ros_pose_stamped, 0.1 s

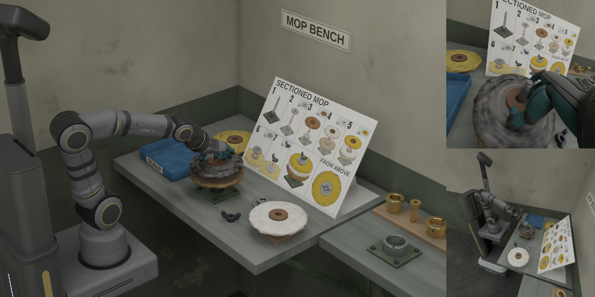R 439 -22 111, 22 38 -90, 87 -49 0, 28, tips 14 13 92, 13 69 92, 5 38 54. Base. Camera -678 -1549 1180, 53 70 -48, 79 -61 -2
pose: {position: {x: 0.4391, y: -0.0215, z: 0.1111}, orientation: {x: -0.842, y: -0.491, z: -0.195, w: 0.111}}
gripper: {position: 0.0278}
thumb: {thumb_x: 0.0139, thumb_y: 0.0129, thumb_z: 0.0918}
index: {index_x: 0.0127, index_y: 0.0688, index_z: 0.0920}
middle: {middle_x: 0.0052, middle_y: 0.0377, middle_z: 0.0540}
base: {forward: 0.0000, left: 0.0000, turn_left: 0.000}

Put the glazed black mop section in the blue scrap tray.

pose: {position: {x: 0.4390, y: -0.0215, z: 0.1250}, orientation: {x: -0.842, y: -0.491, z: -0.194, w: 0.111}}
gripper: {position: 0.0130}
thumb: {thumb_x: 0.0139, thumb_y: 0.0287, thumb_z: 0.0857}
index: {index_x: 0.0157, index_y: 0.0497, index_z: 0.0849}
middle: {middle_x: 0.0052, middle_y: 0.0375, middle_z: 0.0532}
base: {forward: 0.0001, left: 0.0001, turn_left: 0.000}
